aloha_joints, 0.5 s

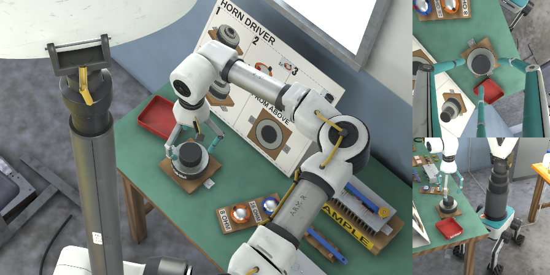R joints 110 31 -104 96 -80 81 158, 532 -47 120, 0 0 -100, 9 100 0, 90, tips 0 -52 199, 44 26 199, -45 26 199. Torso joints 247. Camera -304 -195 1630, 50 6 -87, 19 -98 3
[1.927, 0.539, -1.821, 1.678, -1.400, 1.422, 2.758, 0.52, 0.000, -0.052, 0.199, 0.044, 0.026, 0.199, -0.045, 0.026, 0.199, 0.247]

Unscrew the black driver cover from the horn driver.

[1.883, 0.540, -1.843, 1.686, -1.442, 1.378, 2.800, 0.45, 0.000, -0.045, 0.199, 0.039, 0.022, 0.199, -0.040, 0.023, 0.199, 0.247]
